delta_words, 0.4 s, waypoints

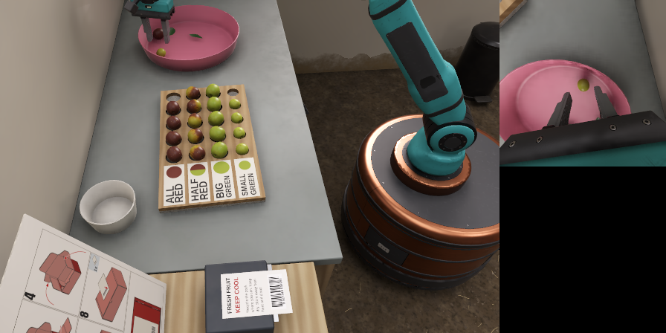R -267 648 1038, 0 100 0, -98 0 20, 43. Camera 721, 0 77 64, 100 0 0

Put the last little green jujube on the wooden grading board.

R down 22 tipaway 0 close 3
